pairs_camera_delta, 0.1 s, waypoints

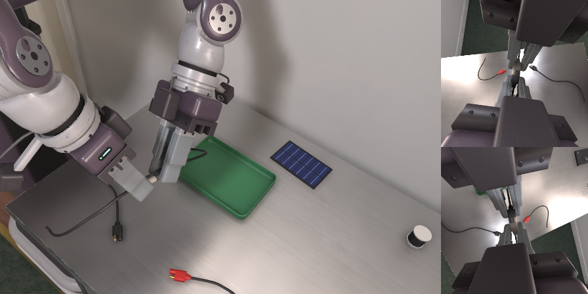R -117 53 506, 39 58 71, 67 35 -65, 16. L -82 34 532, -33 93 18, -67 -37 64, 16. Camera 1427, 7 -65 -76

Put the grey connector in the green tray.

R: position x=-5 y=+3 z=-4 grip=-16 | L: position x=+0 y=+0 z=+0 rotation rx=+0.4 ry=+0.1 rz=-0.5 grip=-16
